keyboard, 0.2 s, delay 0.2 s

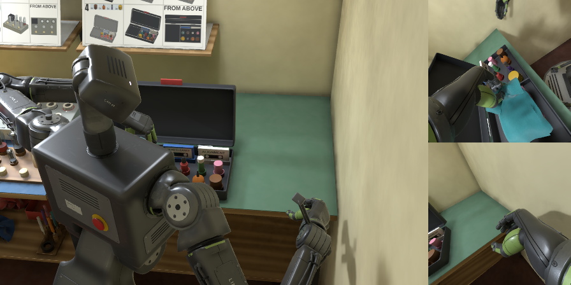R 186 1047 985, -46 57 68, 83 -1 56, 32, tips 15 23 124, 21 71 125, 4 71 125, -13 71 121, -28 73 109. L -260 1017 1224, 0 100 0, -99 0 14, 0, tips 16 -43 122, 22 -58 125, 5 -57 125, -12 -52 122, -28 -55 109. Base. Camera 1953, -2 63 77, 100 4 0

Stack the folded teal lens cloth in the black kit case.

L> a8 f7 w2
